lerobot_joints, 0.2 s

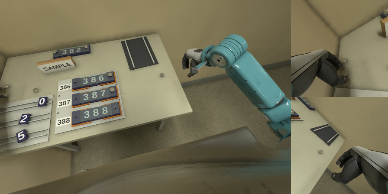R joints 14 42 -12 126 27 -84 31, 452 -291 97, 0 0 -100, 100 0 0, 30, tips 15 24 124, 21 69 126, 4 69 125. L joints 40 34 0 61 20 -60 15, 591 541 39, 2 1 -100, -87 -49 -2, 31, tips 15 -24 124, 21 -69 125, 4 -70 125. Torso joints 300. Base. Camera 134 -16 556, 46 -12 -88, -25 -97 0
{"right_j1.pos": 14.3, "right_j2.pos": 41.6, "right_j3.pos": -12.0, "right_j4.pos": 126.1, "right_j5.pos": 27.3, "right_j6.pos": -83.8, "right_j7.pos": 31.3, "right_grip.pos": 31, "right_thumb_x.pos": 15.3, "right_thumb_y.pos": 23.9, "right_thumb_z.pos": 124.2, "right_index_x.pos": 20.7, "right_index_y.pos": 69.0, "right_index_z.pos": 125.7, "right_middle_x.pos": 3.7, "right_middle_y.pos": 69.1, "right_middle_z.pos": 124.9, "left_j1.pos": 39.5, "left_j2.pos": 34.3, "left_j3.pos": 0.2, "left_j4.pos": 61.0, "left_j5.pos": 19.6, "left_j6.pos": -59.8, "left_j7.pos": 14.9, "left_grip.pos": 32, "left_thumb_x.pos": 14.8, "left_thumb_y.pos": -23.8, "left_thumb_z.pos": 124.1, "left_index_x.pos": 21.1, "left_index_y.pos": -69.5, "left_index_z.pos": 125.3, "left_middle_x.pos": 4.4, "left_middle_y.pos": -70.0, "left_middle_z.pos": 125.1, "t1.pos": 299.6, "forward.pos": 0.0, "left.pos": 0.0, "turn_left.pos": 0.0}

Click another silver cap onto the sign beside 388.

{"right_j1.pos": 14.3, "right_j2.pos": 41.6, "right_j3.pos": -12.0, "right_j4.pos": 126.1, "right_j5.pos": 27.3, "right_j6.pos": -83.8, "right_j7.pos": 31.3, "right_grip.pos": 31, "right_thumb_x.pos": 15.1, "right_thumb_y.pos": 23.7, "right_thumb_z.pos": 124.3, "right_index_x.pos": 20.7, "right_index_y.pos": 68.9, "right_index_z.pos": 125.7, "right_middle_x.pos": 3.7, "right_middle_y.pos": 69.1, "right_middle_z.pos": 124.9, "left_j1.pos": 41.6, "left_j2.pos": 33.5, "left_j3.pos": -0.6, "left_j4.pos": 56.5, "left_j5.pos": 19.2, "left_j6.pos": -57.2, "left_j7.pos": 14.0, "left_grip.pos": 32, "left_thumb_x.pos": 14.8, "left_thumb_y.pos": -23.8, "left_thumb_z.pos": 124.1, "left_index_x.pos": 21.1, "left_index_y.pos": -69.1, "left_index_z.pos": 125.3, "left_middle_x.pos": 4.4, "left_middle_y.pos": -69.9, "left_middle_z.pos": 125.1, "t1.pos": 299.6, "forward.pos": -0.1, "left.pos": 0.0, "turn_left.pos": 0.0}
